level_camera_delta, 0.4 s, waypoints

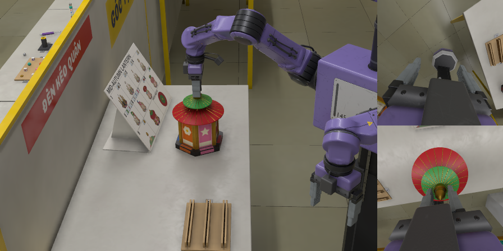R -17 1010 1816, 0 100 0, 9 0 100, 38. L 305 912 1027, 0 100 0, -69 0 73, 94. Base. Camera 1239, -3 54 84, 100 5 0

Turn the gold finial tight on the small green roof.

R500500500500494500462 L500500500 B500500500
